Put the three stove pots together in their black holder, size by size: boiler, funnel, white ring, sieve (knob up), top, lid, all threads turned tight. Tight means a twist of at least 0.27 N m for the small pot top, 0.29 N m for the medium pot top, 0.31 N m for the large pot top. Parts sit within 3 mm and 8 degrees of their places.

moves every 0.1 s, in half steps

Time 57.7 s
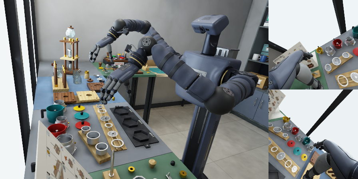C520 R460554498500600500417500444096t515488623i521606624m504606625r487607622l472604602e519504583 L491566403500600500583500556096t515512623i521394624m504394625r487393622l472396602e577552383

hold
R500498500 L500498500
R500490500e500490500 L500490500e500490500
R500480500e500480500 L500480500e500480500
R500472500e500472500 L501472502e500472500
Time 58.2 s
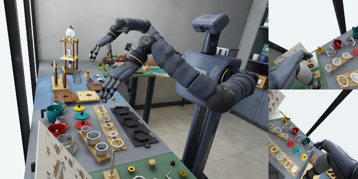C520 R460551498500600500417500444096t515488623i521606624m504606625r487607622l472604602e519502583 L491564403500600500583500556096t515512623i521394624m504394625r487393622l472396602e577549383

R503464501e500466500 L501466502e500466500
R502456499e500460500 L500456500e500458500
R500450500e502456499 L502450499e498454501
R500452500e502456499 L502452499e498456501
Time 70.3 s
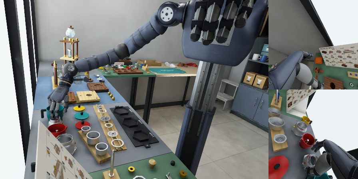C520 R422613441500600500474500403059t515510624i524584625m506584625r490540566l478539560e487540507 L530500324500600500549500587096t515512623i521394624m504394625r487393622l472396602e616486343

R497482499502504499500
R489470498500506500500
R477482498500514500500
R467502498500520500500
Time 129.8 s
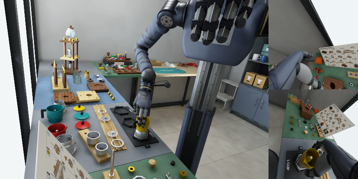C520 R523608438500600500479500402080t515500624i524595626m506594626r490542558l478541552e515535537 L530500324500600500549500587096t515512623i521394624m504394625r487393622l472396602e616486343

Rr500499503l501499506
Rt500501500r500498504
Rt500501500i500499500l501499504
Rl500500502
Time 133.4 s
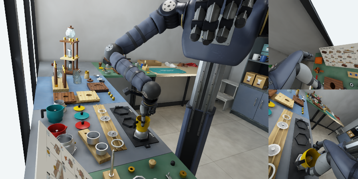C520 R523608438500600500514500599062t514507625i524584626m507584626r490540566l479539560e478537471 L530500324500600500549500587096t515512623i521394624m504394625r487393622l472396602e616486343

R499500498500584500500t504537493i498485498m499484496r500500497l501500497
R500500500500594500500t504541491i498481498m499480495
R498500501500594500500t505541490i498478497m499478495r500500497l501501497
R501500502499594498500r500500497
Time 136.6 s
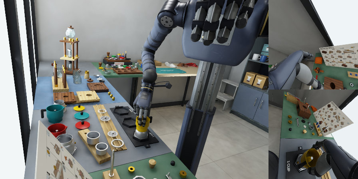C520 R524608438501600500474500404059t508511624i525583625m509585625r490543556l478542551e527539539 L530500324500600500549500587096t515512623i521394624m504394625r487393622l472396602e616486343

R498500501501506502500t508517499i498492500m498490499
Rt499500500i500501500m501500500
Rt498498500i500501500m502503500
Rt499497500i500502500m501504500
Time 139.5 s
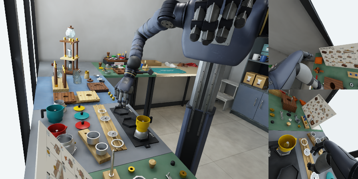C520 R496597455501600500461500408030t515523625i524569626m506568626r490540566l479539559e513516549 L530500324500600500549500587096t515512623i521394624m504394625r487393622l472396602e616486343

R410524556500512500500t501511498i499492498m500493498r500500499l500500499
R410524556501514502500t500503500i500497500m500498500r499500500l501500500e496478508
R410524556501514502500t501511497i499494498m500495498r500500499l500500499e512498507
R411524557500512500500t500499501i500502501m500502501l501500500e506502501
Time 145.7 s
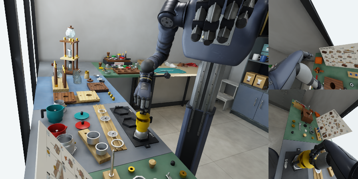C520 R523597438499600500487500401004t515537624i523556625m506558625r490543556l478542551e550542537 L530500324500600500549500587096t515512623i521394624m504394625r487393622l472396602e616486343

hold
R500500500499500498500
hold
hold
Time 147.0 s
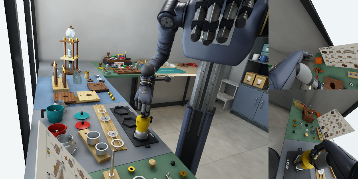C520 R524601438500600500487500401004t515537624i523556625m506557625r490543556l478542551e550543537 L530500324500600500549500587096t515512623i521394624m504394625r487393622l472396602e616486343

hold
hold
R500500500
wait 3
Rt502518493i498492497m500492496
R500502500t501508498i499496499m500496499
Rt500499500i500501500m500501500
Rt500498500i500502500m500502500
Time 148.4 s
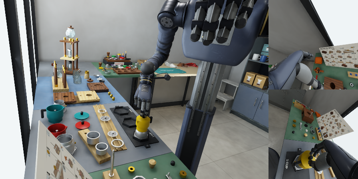C520 R523597438500600500487500401021t515529625i524564626m506566625r490542557l478541551e549542537 L530500324500600500549500587096t515512623i521394624m504394625r487393622l472396602e616486343

R455450516500510500500t500477500i500523500m500523500r500499505l500498504
R424466527500514500500t500479500i500521500m500519500r500499503l500500505
R406488536500518500500r500500502l500499504
R400506538500520500500r500500502l501499504e466484513
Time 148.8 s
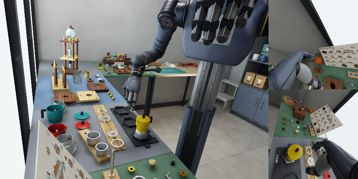C520 R506592445500600500476500403066t515507625i524588626m506587625r490541562l478539557e542538541 L530500324500600500549500587096t515512623i521394624m504394625r487393622l472396602e616486343

R402512537500520500500r500500502e468490507
R404514536500518500500r500500502e467492505
R404514536501518502500r500500502
R402514537501518502500r500500502
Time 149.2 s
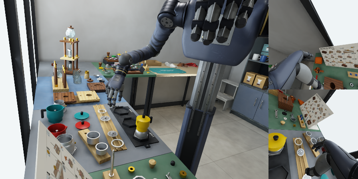C520 R485595452500600500462500407068t515505625i524588626m506588625r490541564l479539559e535536542 L530500324500600500549500587096t515512623i521394624m504394625r487393622l472396602e616486343

R402514537500520500500
R400514538500520500500r500499501
R403514539501518502500r500499501
R404514536501518502500
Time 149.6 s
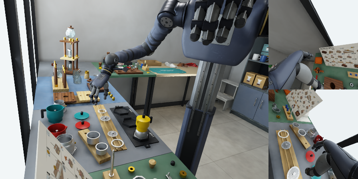C520 R466598460501600500451500413068t515505625i524588626m506588625r490540566l479539559e526535542 L530500324500600500549500587096t515512623i521394624m504394625r487393622l472396602e616486343

R404514536501520502500
R402514537501520502500
R403514539500518500500
R402514537500518500500e460508476
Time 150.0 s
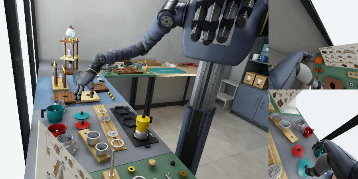C520 R442601469501600500438501422068t515505625i524588626m506588625r490540566l479539559e516535538 L530500324500600500549500587096t515512623i521394624m504394625r487393622l472396602e616486343

R404514536501520502500e459510472
R404514536501520502500
R404514536501518502500
R405516538499518503500
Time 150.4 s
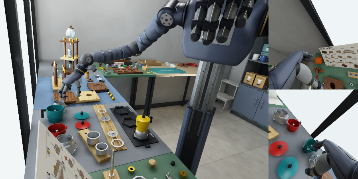C520 R421604477500600500427500431068t515505625i524588626m506588625r490540566l479539559e506537531 L530500324500600500549500587096t515512623i521394624m504394625r487393622l472396602e616486343

R406518536501518502500
R412522535501518502500
R433526526501514502500
R458528516500510500500
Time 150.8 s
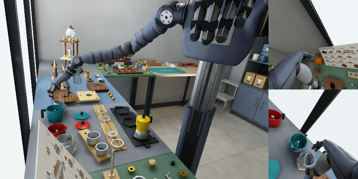C520 R404610483501600500420500440068t515505625i524588626m506588625r490540566l479539559e495537521 L530500324500600500549500587096t515512623i521394624m504394625r487393622l472396602e616486343

R481518508
hold
R501500502
R501500502501500502500
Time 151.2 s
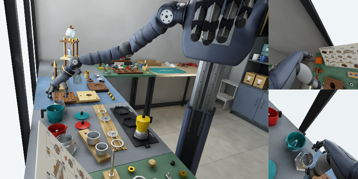C520 R402611484500600500419500441068t515505625i524588626m506588625r490540566l479539559e493538518 L530500324500600500549500587096t515512623i521394624m504394625r487393622l472396602e616486343

hold
R502504499
R501516497
R501530497
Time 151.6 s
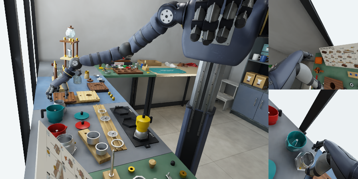C520 R402613484500600500419500441068t515505625i524588626m506588625r490540566l479539559e493538518 L530500324500600500549500587096t515512623i521394624m504394625r487393622l472396602e616486343

R501532497
R502528499
R502516499
R500504500
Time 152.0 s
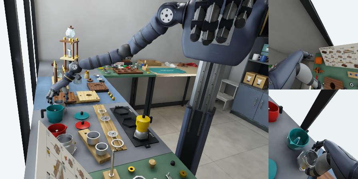C520 R402619483500600500419500441068t515505625i524588626m506588625r490540566l479539559e492541514 L530500324500600500549500587096t515512623i521394624m504394625r487393622l472396602e616486343

hold
hold
Rt500503500i500497500m500496500
Rt500511500i500489500m500488500
Ri500489500
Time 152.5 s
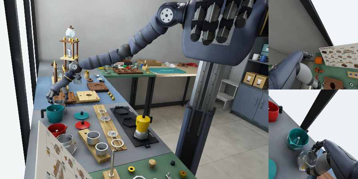C520 R402618483500600500419500441055t515511625i524582626m506581625r490540566l479539559e492540514 L530500324500600500549500587096t515512623i521394624m504394625r487393622l472396602e616486343

Rt500510500i500489500m500489500
Rt500499500i500500499m501500500
Rt501509499i500497499m500496499r500500499
Rt501520497i499493499m500492498r500500497l500500498
Rt502527495i499488499m500488497l501500497
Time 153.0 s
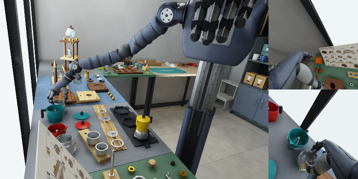C520 R402618483500600500419500441050t515513625i524579625m506578625r490540566l479539559e492540514 L530500324500600500549500587096t515512623i521394624m504394625r487393622l472396602e616486343

R500494500t502525495r500500497
R500466500t502527494i499485498m500485496r500500497l501501497
R502434499r500500497
R507408500500498500500r500500497l500500498
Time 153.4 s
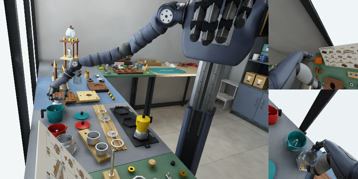C520 R402614483500600500419500442048t515515624i525579625m506577625r490540562l479539555e493538518 L530500324500600500549500587096t515512623i521394624m504394625r487393622l472396602e616486343

R519400499500496500500r500500497l500500498
R544412494500488500500
R573438487499480498500
R594470485499474498500r500501498l500501498
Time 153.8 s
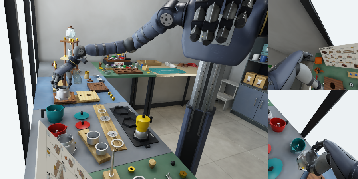C520 R409595483499600501423500436048t515515624i525578625m506577625r490540559l479540553e499531532 L530500324500600500549500587096t515512623i521394624m504394625r487393622l472396602e616486343

R605498485499470498500
R607514483500470500500
R607518483500470500500r499501499l500501499
R607518483499470498500
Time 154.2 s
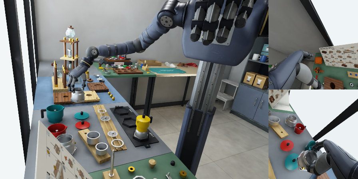C520 R431594479499600501438500421048t515515624i525578625m506577625r491541557l479540551e513532540 L530500324500600500549500587096t515512623i521394624m504394625r487393622l472396602e616486343

R605518485499470498500
R605518485499470498500r500502499l500501500
R607518483499470498500
R607518483500470500500
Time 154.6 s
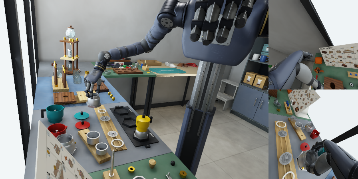C520 R455598476499600500457500410048t515515624i525578625m506577625r490542556l478542551e526531545 L530500324500600500549500587096t515512623i521394624m504394625r487393622l472396602e616486343

R605518485502470499500e553500510
R605518485501470497500e559508501
R606518482499470498500e554502505
R604518483500470500500e543490510
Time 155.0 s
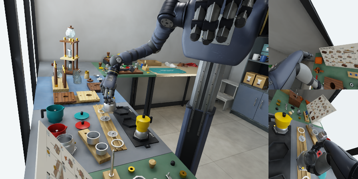C520 R481602472499600500482500402048t515515624i525578625m506577625r490543556l478542551e538531547 L530500324500600500549500587096t515512623i521394624m504394625r487393622l472396602e616486343

R605518485500472500500e537486509
R603520484499472498500e533488507
R596524486499472498500
R573528490499480498500
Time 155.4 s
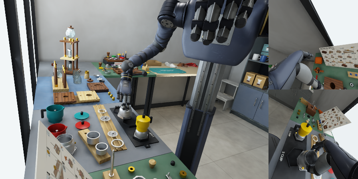C520 R500606469499600500501500400048t515515624i525578625m506577625r490543556l478542551e545528548 L530500324500600500549500587096t515512623i521394624m504394625r487393622l472396602e616485343

R548530492500488500500
R524520496502492499500
hold
hold
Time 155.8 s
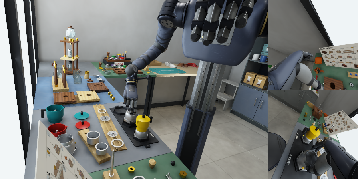C520 R509611467500600501510501400048t515515624i525578625m506577625r490543556l478542551e547529548 L530500324500600500549500587096t515512623i521394624m504394625r487393622l472396602e616486343

hold
hold
R500500500
R499506498
R499508498
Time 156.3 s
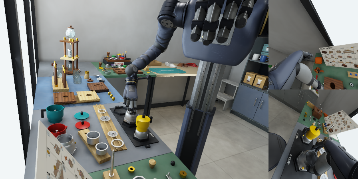C520 R509612467500600501510501400048t515515624i525578625m506577625r490543556l478542551e546529548 L530500324500600500549500587096t515512623i521394624m504394625r487393622l472396602e616486343

R498508501
R500508500
R500510500
R500510500
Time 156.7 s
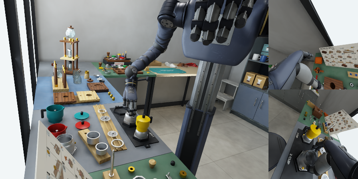C520 R509614467500600501510501400048t515515624i525578625m506577625r490543556l478542551e546530547 L530500324500600500549500587096t515512623i521394624m504394625r487393622l472396602e616486343

R501508502t503527495i497485498
R500508500
R500510500
R500510500
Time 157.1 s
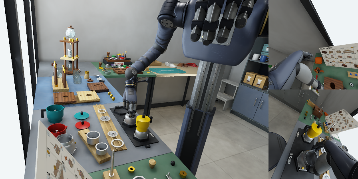C520 R509616467500600501510501400048t516514625i524578626m506577625r490543556l478542551e546531546 L530500324500600500549500587096t515512623i521394624m504394625r487393622l472396602e616486343

R500508500
R500506500
hold
R500498500t501528494
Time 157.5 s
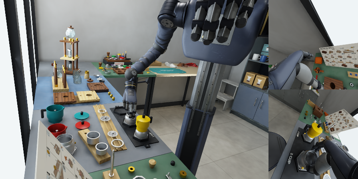C520 R509617467500600500510500400048t516514625i524578626m506576625r490543556l478542551e545532546 L530500324500600500549500587096t515512623i521394624m504394625r487393622l472396602e616485343

hold
hold
hold
R501500502
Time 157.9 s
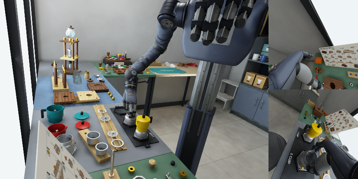C520 R509617467500600500510500400048t516514625i524578626m506576625r490543556l478542551e545531546 L530500324500600500549500587096t515512623i521394624m504394625r487393622l472396602e616486343

hold
Rt500516498i499492499m500493498
Rt500501500i500499500m500499500
Rt500499500i500501500m500501500
Rt500498500i500503500m500503500
Rt500497500i500504500m500504500
Rt500495500i500507500m500507500r500499502l500499501
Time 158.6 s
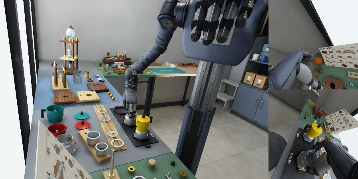C520 R509617467500600501510501400054t516511625i524581626m506579625r490543556l478542551e546531546 L530500324500600500549500587096t515512623i521394624m504394625r487393622l472396602e616486343

Rt500496500i500505500r500498504l501498503
Rt499499500i500502500r500499503l501498506
Rr500499506l500499504
R500498500
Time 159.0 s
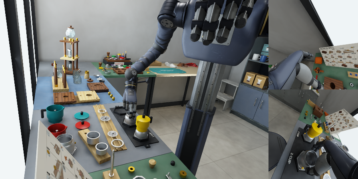C520 R509617467500600501510501400062t515508625i524585626m506585625r490541560l478540556e546531546 L530500324500600500549500587096t515512623i521394624m504394625r487393622l472396602e616486343

R501484497r500500504l500500502
R497456492500502500500r500500502
R488444472r500500502
R476452439500504500500l500500502
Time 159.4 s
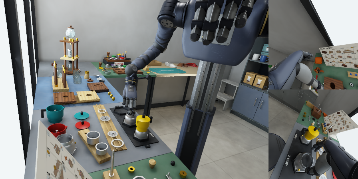C520 R508609465500600500509500400062t515508625i524585626m506585625r490541564l478540557e545530547 L530500324500600500549500587096t515512623i521394624m504394625r487393622l472396602e616485343

R464470414500508500500e470562455
R459490403499510498500r500499501e466576436
R458502398499508498500l501499501e461576425
R459508400500508500500e459572417
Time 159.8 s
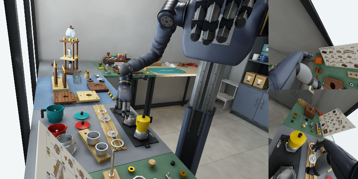C520 R500606444501600500503500400062t515508625i524585626m506585625r490540566l478540559e537545534 L530500324500600500549500587096t515512623i521394624m504394625r487393622l472396602e616485343

R459508400500508500500e459564414
R459508400498508501500e461556410
R459508400498508501500e464548406
R459508400500508500500e465540405
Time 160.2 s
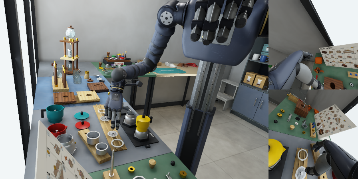C520 R491608423500600500497500400062t515508625i524585626m506585625r490540566l479539560e528558515 L530500324500600500549500587096t515512623i521394624m504394625r487393622l472396602e616486343

R459508403500508500500e467532404
R460512404498508501500
R466518417499506503500
R476524439499504503500
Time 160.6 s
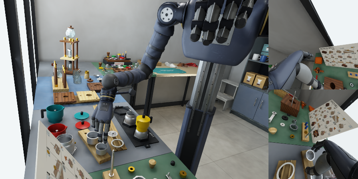C520 R482611402500600501491501400062t515508625i524585626m506585625r490540566l479539560e521563494 L530500324500600500549500587096t515512623i521394624m504394625r487393622l472396602e616486343

R485522464498504501500
R496512486
hold
R501500502500500500500
